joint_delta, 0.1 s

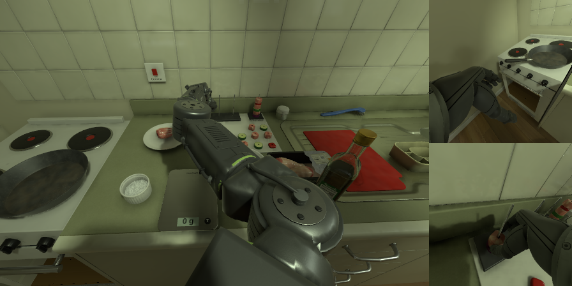R joints 88 23 104 42 -111 -38 56, 556 -713 56, 39 -9 -91, -24 -97 0, 17, tips 13 18 104, 12 57 106, 5 38 52, -8 36 47, -18 35 43. L joints 113 89 -96 125 87 -60 59, 459 294 211, 9 -46 -88, -98 -18 0, 72, tips 13 3 104, 18 -82 105, 4 -82 105, -11 -82 102, -23 -83 89. Torso joints 747. Base. Head -58 40. Camera 99 -73 497, 41 -65 -64, -85 -53 0

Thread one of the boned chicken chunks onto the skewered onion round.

R490501501497505504504485t500512497i502487497m500500500r500500500l500500500 L500501500500500500500500i500500500m500499500l500500500 B500500500 E500500
